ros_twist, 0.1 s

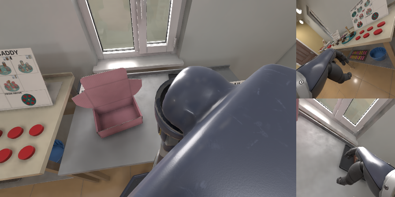R 223 -548 867, 12 -14 -98, 53 -83 18, 76, tips 15 1 125, 23 92 125, 6 93 125, -10 41 66, -21 39 59. L 354 364 950, 37 0 -93, -93 2 -37, 32, tips 15 -23 124, 24 -70 125, 7 -70 125, -10 -40 67, -21 -39 60. Base. Head -56 52. Camera 73 -63 1434, 34 -51 -79, -83 -56 0

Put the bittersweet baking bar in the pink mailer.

right_twist: {linear: {x: -0.013, y: -0.115, z: -0.013}, angular: {x: 0.11, y: 0.04, z: -0.72}}
right_gripper: {position: 0.074}
right_thumb: {thumb_x: 0.000, thumb_y: -0.009, thumb_z: 0.000}
right_index: {index_x: 0.000, index_y: 0.000, index_z: 0.000}
right_middle: {middle_x: 0.010, middle_y: 0.025, middle_z: 0.003}
right_ring: {ring_x: 0.000, ring_y: 0.000, ring_z: 0.000}
right_little: {little_x: 0.000, little_y: 0.000, little_z: 0.000}
left_twist: {linear: {x: 0.000, y: 0.000, z: 0.000}, angular: {x: 0.00, y: 0.00, z: 0.00}}
left_gripper: {position: 0.031}
left_thumb: {thumb_x: 0.000, thumb_y: 0.000, thumb_z: 0.000}
left_index: {index_x: 0.000, index_y: 0.000, index_z: 0.000}
left_middle: {middle_x: 0.000, middle_y: 0.000, middle_z: 0.000}
left_ring: {ring_x: 0.000, ring_y: 0.000, ring_z: 0.000}
left_little: {little_x: 0.000, little_y: 0.000, little_z: 0.000}
cmd_vel: {linear: {x: 0.000, y: 0.000}, angular: {z: 0.00}}
head: {pan: 0.00, tilt: 0.00}
